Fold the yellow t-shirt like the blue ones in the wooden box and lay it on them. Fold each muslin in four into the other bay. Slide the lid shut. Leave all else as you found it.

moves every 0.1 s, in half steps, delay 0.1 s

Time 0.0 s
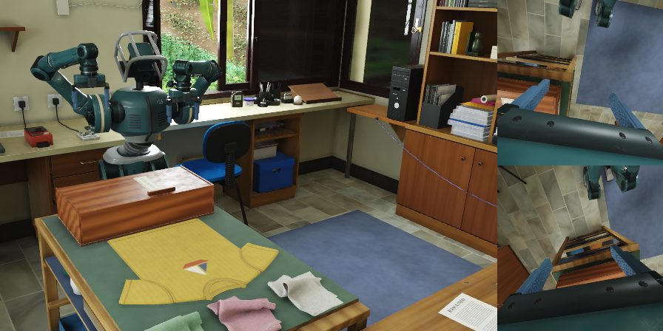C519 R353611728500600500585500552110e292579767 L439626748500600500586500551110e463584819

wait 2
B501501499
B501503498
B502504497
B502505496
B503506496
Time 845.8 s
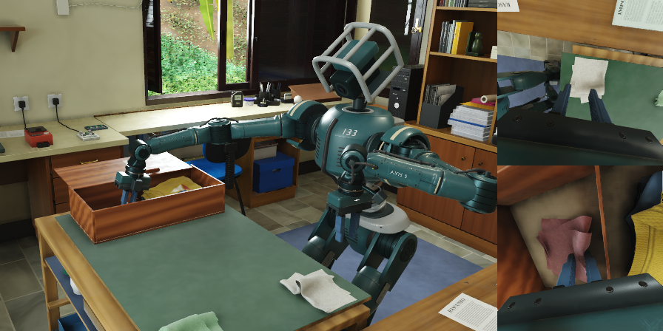C519 R404681642479597491579522557018e480618684 L570648535500600500414500450034e642606517

R506460505496502498500e499476524
R507450504496500500504e497472528
R508438502496500500500e499468529
R512432499495500497503
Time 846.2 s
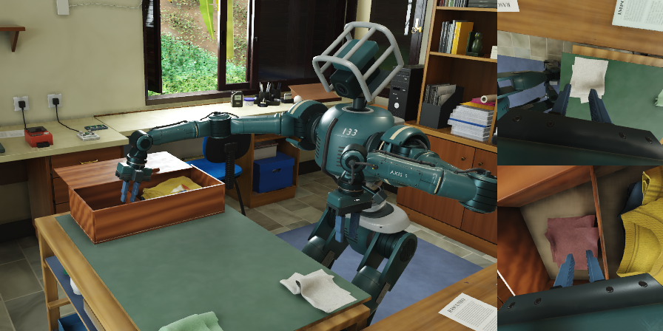C519 R405672643479597489579523556023e480614688 L570648535500600500414500450034e642606517

R513432497495500497500
R513436496
R519442494
R527446487500500500503
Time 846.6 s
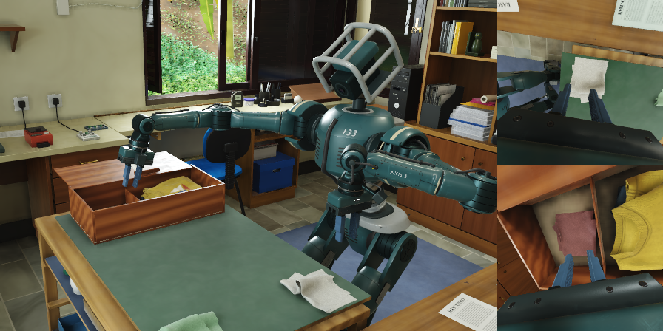C519 R409656642480597486579524556026e480607693 L570648535500600500414500450034e642606517

R536452482501502498500
R545456478501504498500
R548462475502504496500
R548470475
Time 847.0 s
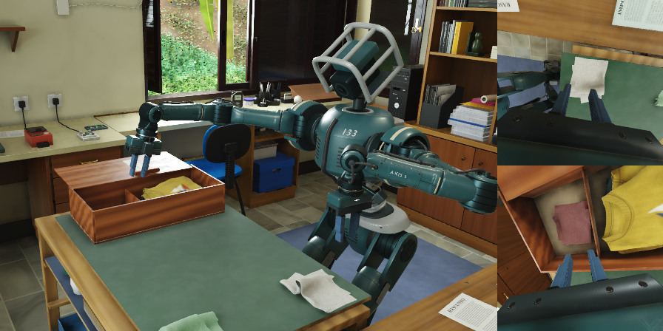C519 R416647638480597487581523554029e481604696 L570648535500600500414500450034e642606517

R540478478500502496500
R530486484e501488503
R516492490
hold
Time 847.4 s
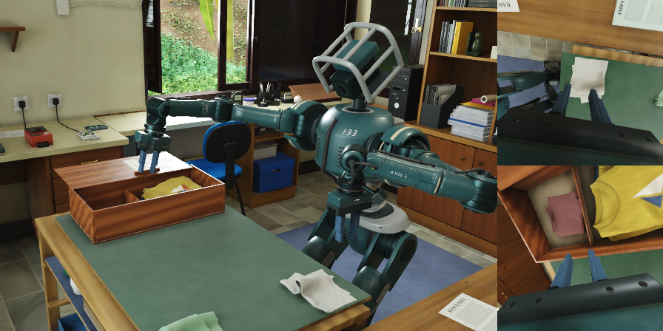C519 R424643634482598488582521553029e481601697 L570648535500600500414500450034e642606517

hold
hold
R513500493501500498500 L500500500
R530498484
R549494473502500496500
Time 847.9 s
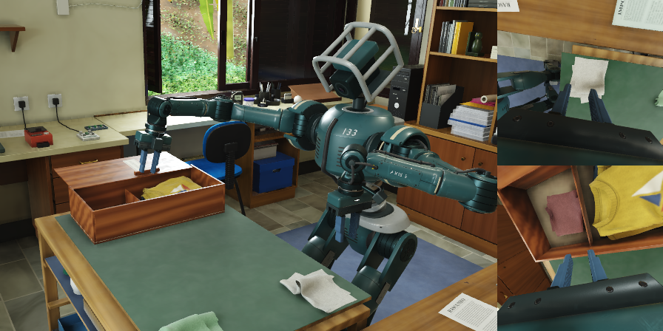C519 R426643633483598489582521553029e481601698 L570648535500600500414500450034e642606517

R563492469503500495500 L500502500500500500497
R573494461503500495500 L501504498
R580496457503500495500e500492491
R585496456503500495500e499488484 L503504499
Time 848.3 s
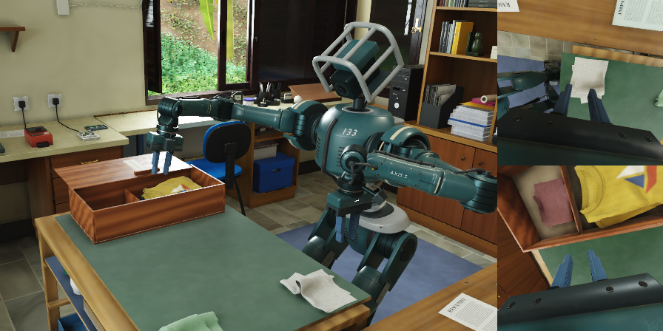C519 R440642625486598490583517553029e481600696 L571648535500600500414500450031e643606517

R585496456504500496500e499490479 L503504499
R584498457503500495500e498494477 L501504498499498502500
R583498455503500495500e499490470 L501504498
R582500456503500495500 L503506499
